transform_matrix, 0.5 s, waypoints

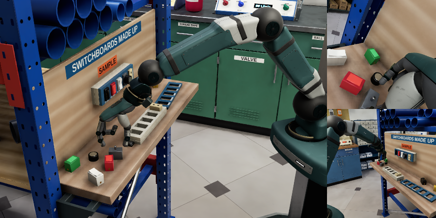R 713 -58 914, 6 16 -98, 94 -34 0, 32, tips 16 14 125, 15 79 125, 6 43 74. Base. Camera 910 936 1551, -30 -83 -47, -94 34 -1
matrix: 0.339 0.939 0.060 0.713 0.924 -0.345 0.163 -0.058 0.174 0.000 -0.985 0.914; gripper: 0.032; thumb: 0.016 0.014 0.125; index: 0.015 0.079 0.125; middle: 0.006 0.043 0.074
base: 0.000 0.000 0.000

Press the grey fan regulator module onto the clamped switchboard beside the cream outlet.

matrix: 0.340 0.939 0.058 0.711 0.924 -0.345 0.163 -0.057 0.173 -0.002 -0.985 0.899; gripper: 0.029; thumb: 0.016 0.015 0.124; index: 0.015 0.079 0.126; middle: 0.006 0.043 0.075
